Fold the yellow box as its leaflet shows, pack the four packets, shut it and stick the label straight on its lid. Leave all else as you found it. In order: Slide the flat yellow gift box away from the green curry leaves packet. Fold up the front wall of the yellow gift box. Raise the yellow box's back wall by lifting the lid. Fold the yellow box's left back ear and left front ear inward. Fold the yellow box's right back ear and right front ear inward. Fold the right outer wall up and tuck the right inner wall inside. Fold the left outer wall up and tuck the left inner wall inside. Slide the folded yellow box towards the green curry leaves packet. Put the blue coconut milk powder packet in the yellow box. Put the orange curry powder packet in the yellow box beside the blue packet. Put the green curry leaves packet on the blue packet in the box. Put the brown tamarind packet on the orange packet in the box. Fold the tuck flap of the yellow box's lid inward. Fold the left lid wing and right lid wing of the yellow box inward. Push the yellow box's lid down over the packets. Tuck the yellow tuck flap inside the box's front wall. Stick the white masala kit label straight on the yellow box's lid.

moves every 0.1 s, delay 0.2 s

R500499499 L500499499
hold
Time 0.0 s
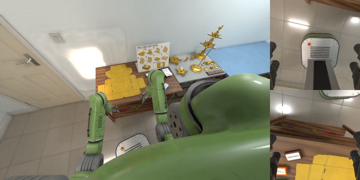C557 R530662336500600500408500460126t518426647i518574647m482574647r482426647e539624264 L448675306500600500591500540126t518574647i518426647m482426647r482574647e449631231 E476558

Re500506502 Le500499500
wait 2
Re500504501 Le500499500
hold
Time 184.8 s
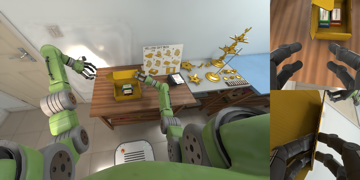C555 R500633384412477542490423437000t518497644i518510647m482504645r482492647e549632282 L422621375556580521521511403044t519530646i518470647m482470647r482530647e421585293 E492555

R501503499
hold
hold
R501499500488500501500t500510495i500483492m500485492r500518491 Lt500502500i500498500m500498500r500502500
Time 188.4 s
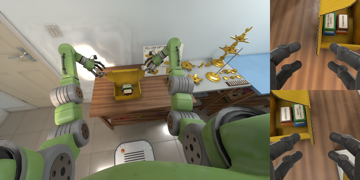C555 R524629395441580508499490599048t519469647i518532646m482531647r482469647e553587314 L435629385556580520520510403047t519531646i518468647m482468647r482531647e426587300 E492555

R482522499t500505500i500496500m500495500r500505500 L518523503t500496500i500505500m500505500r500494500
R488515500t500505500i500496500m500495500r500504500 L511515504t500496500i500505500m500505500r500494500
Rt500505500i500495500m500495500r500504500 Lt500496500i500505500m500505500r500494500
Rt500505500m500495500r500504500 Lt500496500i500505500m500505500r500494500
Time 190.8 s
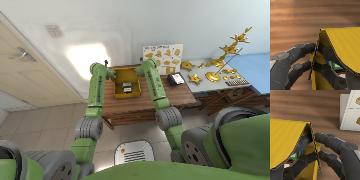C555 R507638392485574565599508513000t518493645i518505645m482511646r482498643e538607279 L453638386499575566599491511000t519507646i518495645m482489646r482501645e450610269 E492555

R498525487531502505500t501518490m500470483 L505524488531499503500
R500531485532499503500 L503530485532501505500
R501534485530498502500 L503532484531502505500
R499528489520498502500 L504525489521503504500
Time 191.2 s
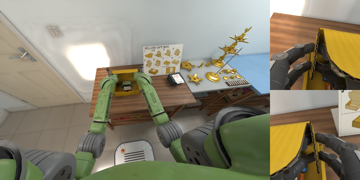C554 R507642390487545588599511509000t518493645i518505645m482511646r482498643e542622261 L454643384492546588598488515000t518507645i518494645m482489646r482501645e450625251 E492555

L504514496t500483490i500530481r500470479
R498510501r500526482
hold
R498508501498499499500
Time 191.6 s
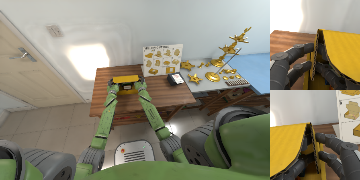C554 R507648386484522596598511513000t518493645i518506645m482511646r482498644e545629254 L454649380493523597599489510000t518506645i518493645m482489646r482502645e449631243 E492555

Rt501515492i500473484m500474486r500523485
R498507501t500506497i500488494m500489495r500510494
Rt500499500i500500501m500500501r500499500
R498506501i500501500m500501500
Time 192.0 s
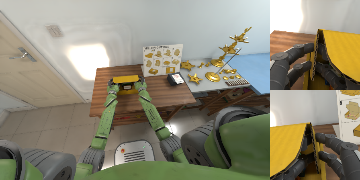C554 R507648386484521596598511514000t518493645i518506645m482511646r482498644e545629254 L454649380493522597599489510000t518506645i518493645m482489646r482502645e449631243 E492555

R499504501t500498500m500501500r500498500
R501502493t500497500i500500499m500501499r500498500 Lt500484492r500469478
R503502482499498499500t500495500i500502499m500503499r500495500 L502504501
R502503481499495499500t500490501i500510499m500508499r500486502
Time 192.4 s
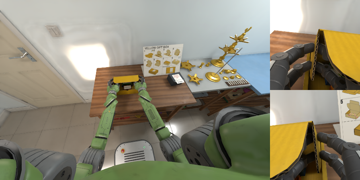C555 R507648385484523596598511514004t518491645i518511647m482516647r482496644e545629253 L455649380493522597599489510000t518506645i518494645m482489646r482502645e449631242 E492555

R502503488499493500500t501491502i500511499m500508499r500486502
R501505493499491500500t501493501i500510499m500507499r500489502 Lt500484491i500531480
R502504495500492500500t500497501i500503500m500501500r500494501e500478498 Le500501501
R504503496500493499500m500497501e500490498
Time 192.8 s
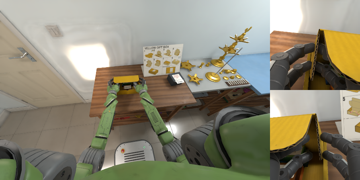C555 R507649379476524594597511522023t518482646i518520646m482523646r482483646e547624248 L455649380493522597599489509000t518507645i518494645m482489646r482502645e449631243 E492555

R504503496501492499500i500498501e500503496
R505503494502489500500e500507497 Le500499501
R508501492504486501500m500499500
R511500491507484501500
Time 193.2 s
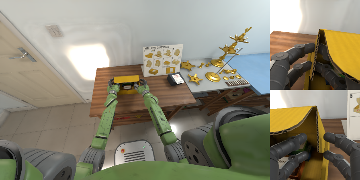C555 R509651377464524590593510535026t518479647i518522647m482521647r482480646e547622246 L455648380493522597599489509000t518507645i518494645m482489646r482502645e449632243 E492555

R521495490512484500500
R531487492516484500500
R532475502511483499500
R526464515503482496500
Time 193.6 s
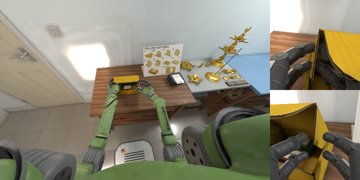C555 R517649373444510582583503556026t518480647i518521647m482521647r482479646e546634245 L455649380494522597599489509000t518507645i518494645m482489646r482502645e449632243 E492555

R522460523496480494500e515498559 Le500499501
R521459525493480493500
R518462524492482492500
R512464523492484491500
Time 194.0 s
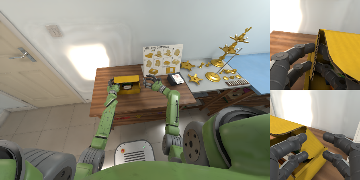C555 R526632380424515563564499577026t518480647i518521647m482521647r482479646e552631267 L455648380494522597599489509000t518507645i518494645m482489646r482502645e449630242 E492555

R497476519489492489500 Lm500534480r500469476
R481489516486502487500
R466500513485510485500 L499504499499500500500
R459505512484515484500
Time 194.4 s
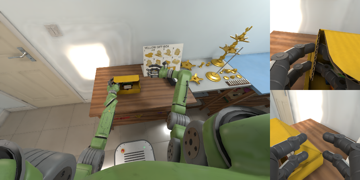C555 R527623388420532550553502585026t518480647i518521647m482521647r482479646e555621285 L455648380493522597599489509000t518507645i518494645m482489646r482502645e449630242 E492555

R457507512484517484500
R457507512484517484500
R457508512484517484500
R456509512484517484500
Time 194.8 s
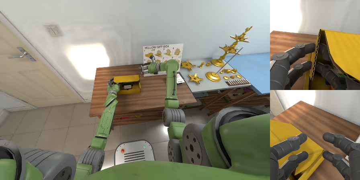C555 R511626394441561553570507571026t518480647i518521647m482521647r482479646e546615290 L455648380494522597599488509000t518508646i518495645m482489646r482502645e449630242 E492555

R456509513484516484500
R458508512485515485500
R468509504489512488500
R480511495493508492500
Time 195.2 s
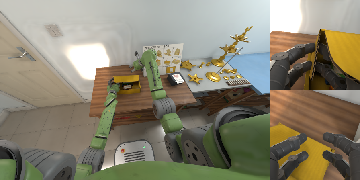C555 R492631400473585544588503548026t518480647i518521647m482521647r482479646e530602302 L455648380494522597599488509000t518508646i518495645m482489646r482502645e449630242 E492555

R492514487496504496500 L500504499
R499513484
R502510488
hold
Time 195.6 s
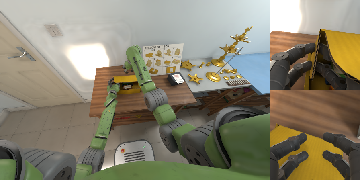C555 R487636397483590540591499541026t518480647i518521647m482521647r482479646e526601302 L455648379494522597599488509000t518508646i518495645m482490646r482502645e449630242 E492555

hold
hold
hold
R500499499 Lt500483491r500467475
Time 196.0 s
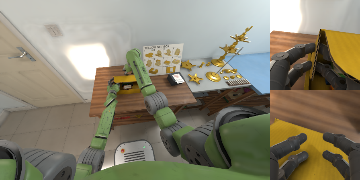C555 R488638395483590540591499541026t518480647i518521647m482521647r482479646e526602301 L455648379494522597599488509000t518508646i518495645m482490646r482502645e449630242 E492555

hold
R499499499
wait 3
Lt500491496i500518491m500520491r500480488
L500503499t500499499i500502499m500502499r500498499
L500502499t500501500i500499500m500499500r500501500
L500501498t500501500i500499500m500499500r500501500
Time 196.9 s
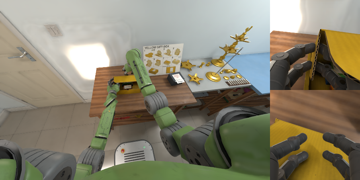C555 R487638395483590540591499541026t518480647i518521647m482521647r482479646e526602301 L455648379494522597599488509000t518509646i518494645m482488647r482504646e449630242 E492555

L500500489499501501500t500502500i500499500m500499500r500501500
Re500504501 L501500481499503501500i500498499m500498499r500502499
L502501482500506500500t500508500i500490500m500493499r500512500
L502502488500509500500t500509501i500488501m500491500r500515501
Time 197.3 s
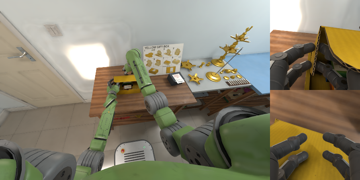C555 R487638395483590540591500541026t518480647i518521647m482521647r482479646e526602301 L456648375495524597599489507003t518511646i518492645m482487647r482505646e449629237 E492555

L499504492500509500500
L497504494500509500500m500497500
Rr500499501 L498504493500510500500t500502500i500497501r500503500
L500504490501514501500
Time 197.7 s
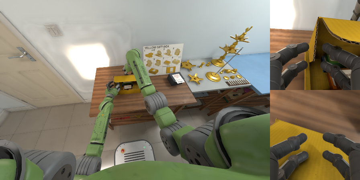C555 R487638395483590540591500541026t518480647i518521647m482521647r482480646e526603301 L455650371509524597599489493023t518520647i518481646m482479646r482520647e448625234 E492555

L502505487501518501500
L502504482502520501500
L502505473504524502500
R502502497r500499500 L503506465505526503500
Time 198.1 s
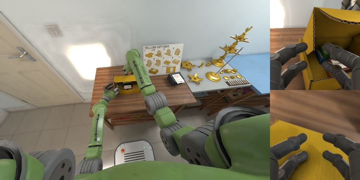C555 R487638395483590540591500541026t518480647i518521647m482521647r482479647e526603301 L456652366530523593595490472026t518521647i518479647m482479646r482521647e449633231 E492555

R505506491501502500500 L504505463506526503500
R507511485 L508503466503522504500
R506515483500502500500r500500499 L517495476496512506500
R504514486 L526488486489502508500
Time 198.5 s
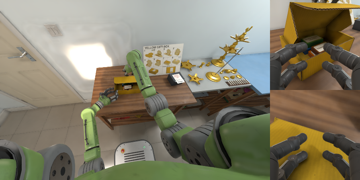C555 R489641391483590541592500539026t518480647i518521647m482521647r482479647e527606298 L459654350560520578579498439026t518521647i518479647m482479646r482521647e451636230 E492555

L533483493484494510500
R502503497 L536479497482489510500
Rr500500501 L537476499482487511500e488485499
L536476499483486511500e488487514
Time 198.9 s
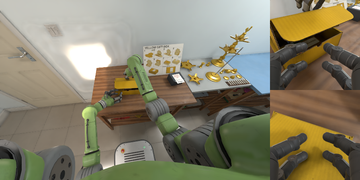C555 R489643389483590541592500538026t518480647i518521647m482521647r482478646e528608295 L473647348548546575585496448026t518521647i518479647m482479646r482521647e450630225 E492555

Re500502501 L535476500483486511500e494494512
L529480500485487509500
L516488501
hold
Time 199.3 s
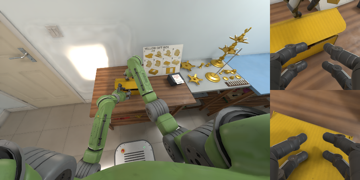C555 R489645389483590541592500538026t518480647i518521647m482521647r482479646e528610295 L485641347528566570593500463026t518521647i518479647m482479646r482521647e448627234 E492555

L500500499499500500500
hold
L500500498
L500502501
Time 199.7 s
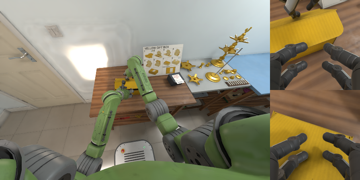C555 R489645389483590541592500538026t518480647i518521647m482521647r482479647e528610295 L486640347526568569594500465026t518521647i518479647m482479646r482521647e448626236 E492555

R501500499 L499504509500501500500
R501499500 L499508514
L499512511500501500500
R501498500 L499516506
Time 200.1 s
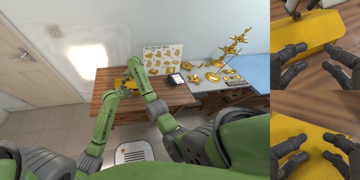C555 R489645389484590540592500538026t518480647i518521647m482521647r482479647e528610295 L486643351526568568593500464026t518521647i518479647m482479646r482521647e449626238 E492555

L500518504
R500498499 L500518505
R500499499 L500518507
R500501498 L499518509
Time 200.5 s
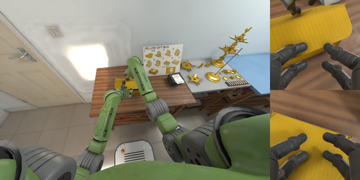C555 R490645389484590541592500538026t518480647i518521647m482521647r482479647e528610295 L485650354527568568593500464026t518521647i518479647m482479646r482521647e449628239 E492555

R500502497 L499516511
R500504496 L499516512i500499500
R500505495 L500514514
R501505495 L500511513
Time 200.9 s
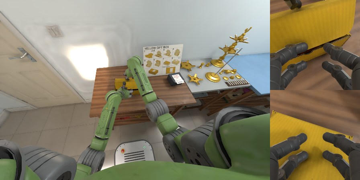C555 R489646388484590541592500538026t518480647i518521647m482521647r482479647e528610295 L485658359527568568593500464024t518521647i518481646m482479646r482521647e450630242 E492555

R501504497r500499500 Li500497501
R501502498
Li500496501m500500501
hold
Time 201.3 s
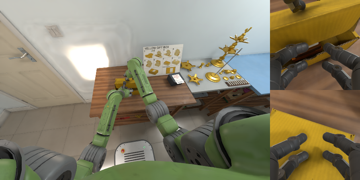C555 R489647388483590541592500538026t518480647i518521647m482521647r482480646e528611294 L485660362526568568593500464024t518521647i518481646m482479646r482521647e451630245 E492555

R501503497 L501500499i500495502
R501506495r500498500 L501501495500501500500
R501510493 L501502491
R501511493 L501501490i500495501
R501513492r500498501 L500501488501501500500
R502517491 L497501484502502499500
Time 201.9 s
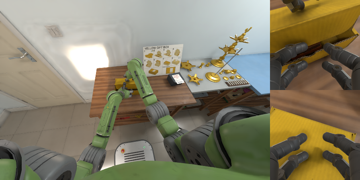C555 R489649386483590541592500538026t518480647i518521647m482521647r482480646e529613291 L485661359527569568593500463026t518521647i518479647m482479647r482521647e450630242 E492555

R501519492 L497504482504504497500
R501518494r500497501 L503512486509510494500i500502500
R500516495 L510518492515515491500i500503499
R500514497 L513522496517517489500i500503499
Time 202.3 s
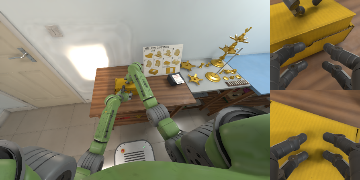C555 R490656384483590541592500538026t518480647i518521647m482521647r482479646e530616289 L485663353535562570590498456029t518521647i518476647m482479647r482521647e448632234 E492555

R500511498 L513522498518517488500
Rr500498501 L513523499518517488500
R501497498r500501500 L511518499516515490500
R501481499 L506508500510508494500
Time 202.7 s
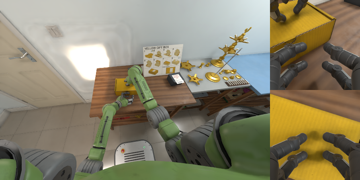C555 R490659383484590541592499538026t518480647i518521647m482521647r482478647e530617288 L490671352558540571578498438027t518521647i518478646m482479647r482521647e448639232 E492555

R500471500
R500479499 L501499498
L501499498500501500500
hold
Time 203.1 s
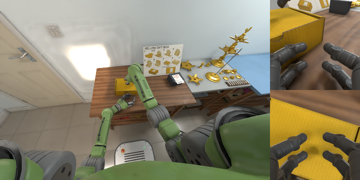C555 R490652383484590541592500538026t518480647i518521647m482521647r482478647e530615289 L493674352567527569571500430027t518521647i518478646m482479647r482521647e448641233 E492555

hold
R500499499
hold
L500499499
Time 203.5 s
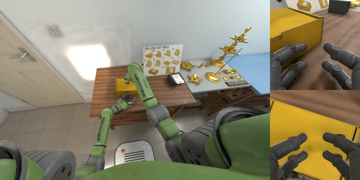C555 R490652383484590540592500538026t518480647i518521647m482521647r482478647e530614289 L493674352568527568571500430027t518521647i518478646m482479647r482521647e448641234 E492555

hold
hold
R526497500506493494500t500498500i500501500m500501500
R553493500513487487500
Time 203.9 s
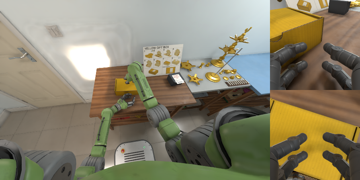C555 R490651383484590541592500538026t518480647i518521647m482521647r482478647e530614289 L493674352568527568571500429027t518521647i518478646m482479647r482521647e448641234 E492555

R565491498516485485500
R565490498516485484500 L501499499
R564492499515485484500
R563492500515485484500
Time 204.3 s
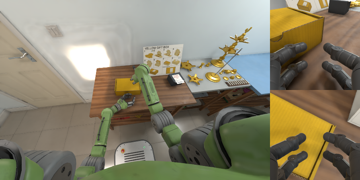C555 R514648383491583556580472554029t518478647i518522647m482522647r482478647e539622278 L493674352568527568571500429027t518521647i518478646m482479647r482521647e448641234 E492555

R563493499516485484500e517518473
R563492499516484484500e515518476 Le500504499
R564492499516484484500
R564491499516485484500
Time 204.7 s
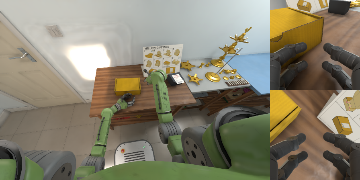C555 R541643383494570571557444560029t518478647i518522647m482522647r482478647e546627267 L493673352568527568571500429027t518521647i518478646m482479647r482521647e448640234 E492555

R564493499516485484500
R564492500516485484500
R563492500516485484500
R563493499515485484500
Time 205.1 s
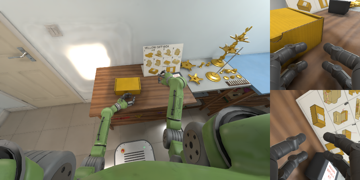C555 R565640384491556583532423555029t518478647i518522647m482522647r482478647e551631263 L493673352568527568571500429027t518521647i518478646m482479647r482521647e448640234 E492555

R562495497515486484500
R558498495514488486500
R551506489512491491500
R544514482510494494500
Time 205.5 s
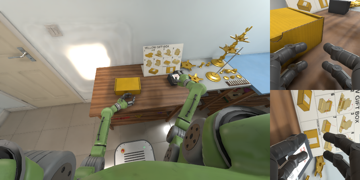C555 R592637383483540590503409541029t518478647i518522647m482522647r482478647e560632267 L492673352568527568571500429027t518521647i518478646m482479647r482521647e448640234 E492555

R537521476508497497500
R530523475507500500500
R517515483
R505505493
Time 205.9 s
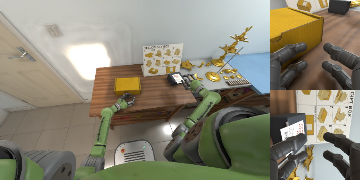C555 R611645374478527594494404526029t518478647i518522647m482522647r482478647e566634266 L492673352568527568571500429027t518521647i518478646m482479647r482521647e448640234 E492555

hold
hold
hold
hold
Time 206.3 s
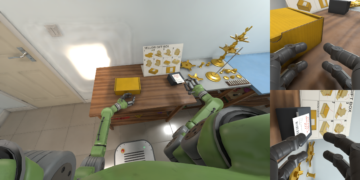C555 R613647373478526594494403525029t518478647i518522647m482522647r482478647e566635266 L492673352568527568571500429027t518521647i518478646m482479647r482521647e448640234 E492555

hold
R498498499
hold
hold
hold
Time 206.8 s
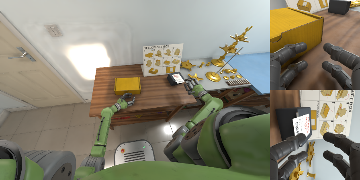C555 R612646373478526594494403526029t518478647i518522647m482522647r482478647e566635266 L492673352568527568571500429027t518521647i518478646m482479647r482521647e448640234 E492555

R498517507
R496535516
R494537521
R494527522
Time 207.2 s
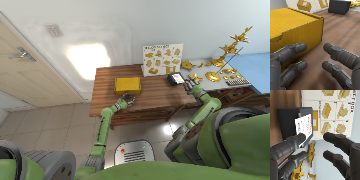C555 R612656377478526594494403525029t518478647i518522647m482522647r482478647e567635268 L492673352568527568571500429027t518521647i518478646m482479647r482521647e448640234 E492555

R494518522
R494510519
R495503511
hold
